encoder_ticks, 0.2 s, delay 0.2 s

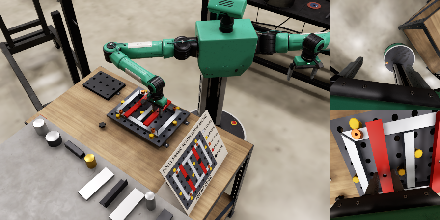R joints 69 92 -70 135 -90 89 -97, 362 -410 107, -1 0 -100, -64 -77 0, 30. L joints 126 71 -91 126 -60 109 -121, 382 333 332, 0 0 -100, 0 -100 0, 110. Torso joints 612. Base. Camera 1555 -395 1411, -68 2 -74, 5 100 -3
2834,3091,1246,3585,1021,3057,949,30,3487,2861,1009,3479,1363,3289,675,110,612,0,0,2048

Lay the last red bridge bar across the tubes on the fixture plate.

2827,3089,1241,3584,1012,3049,948,0,3487,2861,1009,3480,1363,3289,675,110,612,0,0,2048
